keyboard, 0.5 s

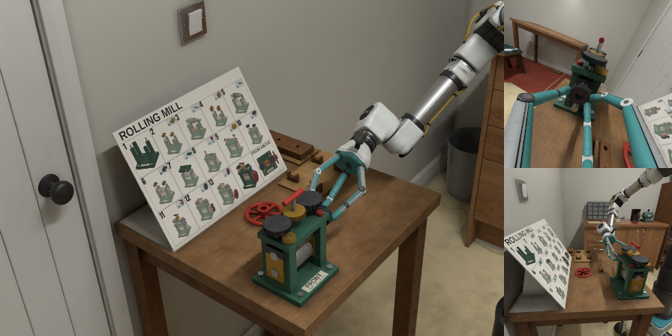R 93 871 1176, -56 30 -77, -77 17 62, 29, tips 0 -45 201, 8 4 200, -8 3 200. Base. Camera 972, -3 54 84, 100 6 0

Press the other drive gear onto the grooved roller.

> a5 s6 x15
